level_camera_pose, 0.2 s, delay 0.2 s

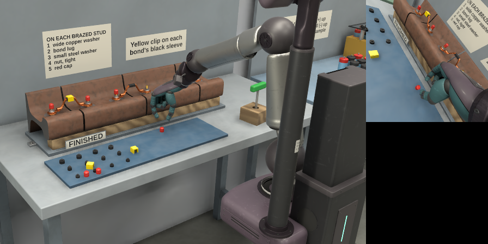R -41 669 1524, 0 100 0, -93 0 37, 16, tips 15 25 124, 15 68 125, 7 43 74, -10 40 66, -21 39 59. Base. Camera 1539, 2 41 91, 100 -4 0
R490667631500600500407500537016t500500500i500500500m500500500r500500500l500500500 B500500500

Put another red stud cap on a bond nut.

R490674631500600500407500537015m500500499
